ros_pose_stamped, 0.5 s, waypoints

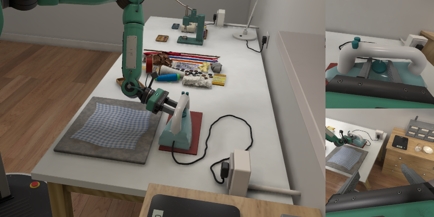R 449 -35 461, 41 69 -60, 91 -37 20, 110. L 478 648 97, 80 54 -27, 56 -83 1, 40. Camera 1315 -102 759, -68 54 -50, 60 80 4
right_pose: {position: {x: 0.4491, y: -0.0354, z: 0.4611}, orientation: {x: -0.715, y: -0.536, z: -0.416, w: 0.170}}
right_gripper: {position: 0.1100}
left_pose: {position: {x: 0.4783, y: 0.6476, z: 0.0972}, orientation: {x: -0.761, y: -0.235, z: -0.580, w: 0.174}}
left_gripper: {position: 0.0402}

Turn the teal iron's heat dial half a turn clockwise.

right_pose: {position: {x: 0.4492, y: -0.0350, z: 0.4611}, orientation: {x: -0.715, y: -0.536, z: -0.416, w: 0.169}}
left_pose: {position: {x: 0.4761, y: 0.6508, z: 0.0986}, orientation: {x: -0.785, y: -0.123, z: -0.600, w: 0.092}}
left_gripper: {position: 0.0502}
